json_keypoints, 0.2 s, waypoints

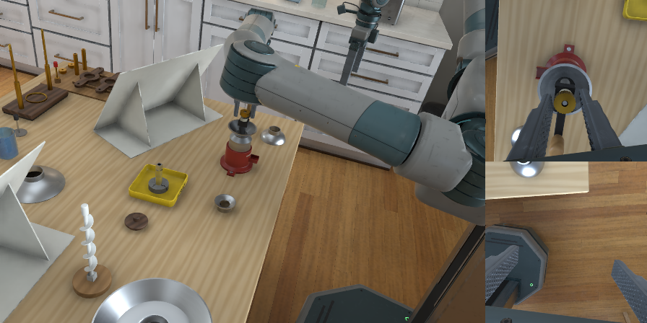R 419 -369 258, 0 0 -100, 0 -100 0, 128. L 624 -23 188, 0 0 -100, 88 48 0, 37. Base. Camera 217 970 791, 29 -75 -59, -88 -45 14
{"right": {"points": [419.7, -369.6, 377.8, 419.5, -295.4, 258.0, 419.4, -443.4, 257.7]}, "left": {"points": [624.4, -23.7, 308.5, 649.3, -9.6, 188.5, 599.3, -37.1, 188.4]}, "base": [0.0, 0.0, 0.000]}

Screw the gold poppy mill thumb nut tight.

{"right": {"points": [419.0, -368.6, 378.4, 418.9, -294.5, 258.5, 418.9, -442.5, 258.4]}, "left": {"points": [624.2, -24.0, 309.2, 641.7, -1.3, 189.2, 606.0, -45.9, 189.1]}, "base": [0.3, -0.5, 0.000]}
